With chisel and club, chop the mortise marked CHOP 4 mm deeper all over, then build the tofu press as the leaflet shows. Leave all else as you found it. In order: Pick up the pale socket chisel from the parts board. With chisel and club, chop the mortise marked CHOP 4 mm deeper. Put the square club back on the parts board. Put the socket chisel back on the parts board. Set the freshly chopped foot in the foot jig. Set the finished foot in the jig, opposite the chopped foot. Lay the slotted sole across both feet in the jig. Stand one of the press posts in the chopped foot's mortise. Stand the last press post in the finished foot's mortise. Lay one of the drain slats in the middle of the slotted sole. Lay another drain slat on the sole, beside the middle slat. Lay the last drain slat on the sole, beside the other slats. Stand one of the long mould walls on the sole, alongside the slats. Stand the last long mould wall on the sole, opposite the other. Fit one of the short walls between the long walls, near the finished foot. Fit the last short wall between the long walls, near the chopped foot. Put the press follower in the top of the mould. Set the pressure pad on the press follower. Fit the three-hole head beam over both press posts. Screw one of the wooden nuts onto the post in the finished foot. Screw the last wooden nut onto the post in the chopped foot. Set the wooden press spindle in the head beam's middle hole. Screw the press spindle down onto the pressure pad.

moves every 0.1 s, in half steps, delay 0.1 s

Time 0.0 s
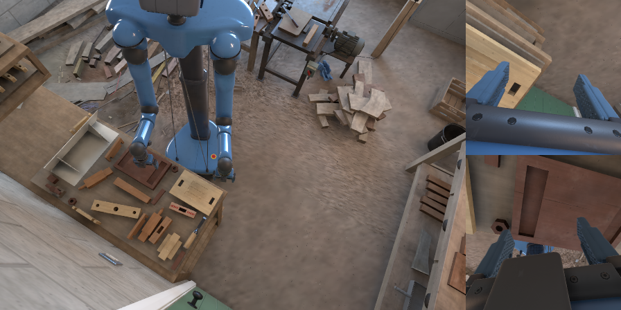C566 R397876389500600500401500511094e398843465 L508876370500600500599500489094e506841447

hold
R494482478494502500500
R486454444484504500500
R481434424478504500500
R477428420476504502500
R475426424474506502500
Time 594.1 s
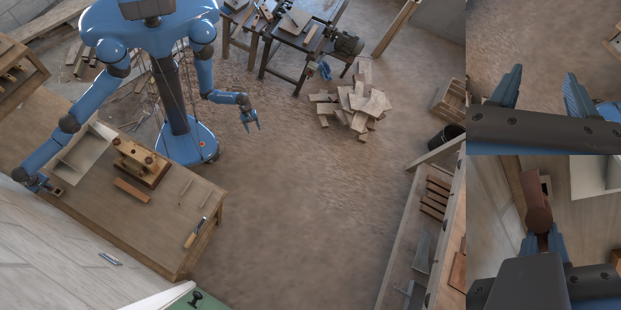C566 R268872354500600500550500586017e319798413 L554868447538584460407535487060e479862512

R500478500e500480500 L500478500e500478500
R500464500e502468500 L500464500e500466500
R500454500e504472502 L500454500e502460498
R500450502e504476504 L500452500e504460496
R500456502e502470502 L500456500e502460498
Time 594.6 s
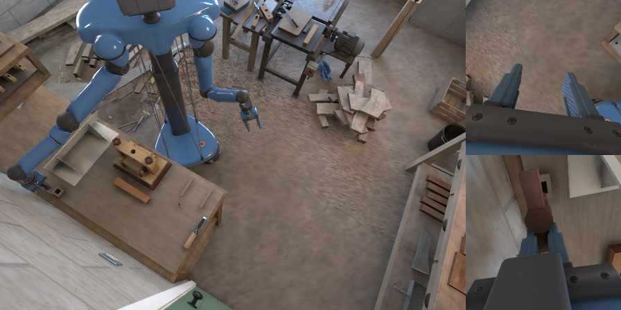C566 R268865353500600500550500586017e319792414 L554860447538584460407535487060e480856512

R500460502e502462500 L500460502e500460500
R500460500e500460500 L500460502e500460500
R500460500e502462500 L500460500e500460500
R500460500e502462500 L502462500e500460500
R500460500e502462500 L502462500e500460500
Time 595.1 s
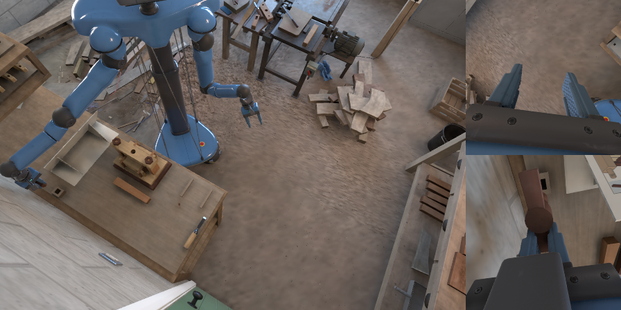C566 R268854354500600500550500586017e319783414 L554849447538584460407535487060e480845511

R500460500e502462500 L500460502e500460500
R500460500e502462500 L500460500e500460500
R500462500e500460500 L500464500e498460502
R500468500e498452498 L500470500e494460504
R500482500e498456496 L500482502e492470506
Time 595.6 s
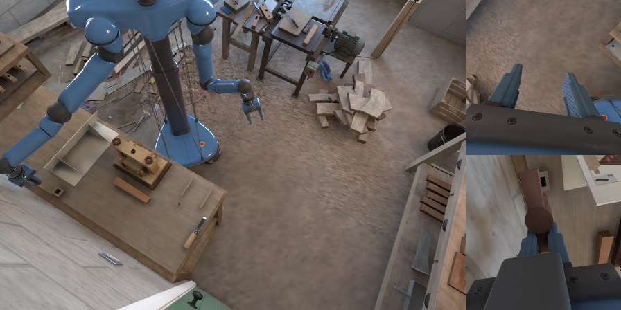C566 R268843354500600500550500586017e320772414 L554838447538584460407535487060e480834511

hold
L500500500
hold
hold
hold
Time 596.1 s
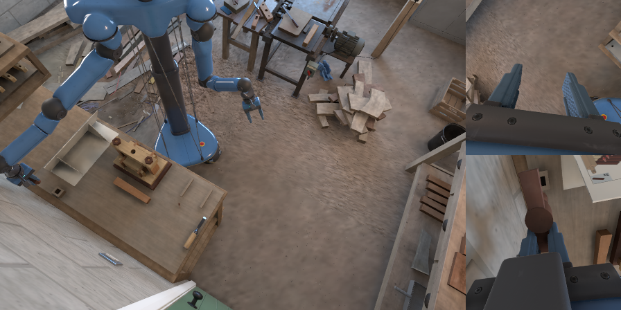C566 R268841354500600500550500586017e319764413 L554836447538584460407535487060e479831512

R510502512506486498500
R518504522510472494500
R522506524512466492500
R522506524512466492500
R518504522510466492500
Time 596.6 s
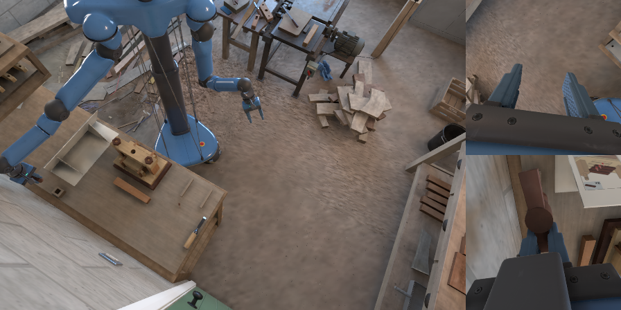C566 R271842357503600506535493594017e320768414 L554836447538584460407535487060e479831512

R514502518508466492500
R512500516506466492500
R512500514506466492500
R508498512504464492500
R504494508502464492500
